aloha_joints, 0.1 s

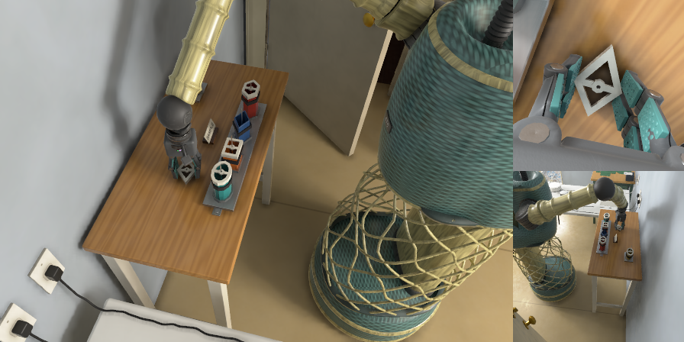R joints 118 12 41 97 -60 -49 -31, 741 14 864, 0 0 -100, 100 6 0, 51. Torso joints 629. Base. Camera 539 725 1811, 0 -60 -80, -100 -1 1
[2.062, 0.202, 0.722, 1.700, -1.042, -0.860, -0.546, 0.45, 0.629, 0.000, 0.000, 0.000]

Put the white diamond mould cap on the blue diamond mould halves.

[2.109, 0.222, 0.725, 1.736, -1.022, -0.874, -0.538, 0.40, 0.629, 0.000, 0.000, 0.000]
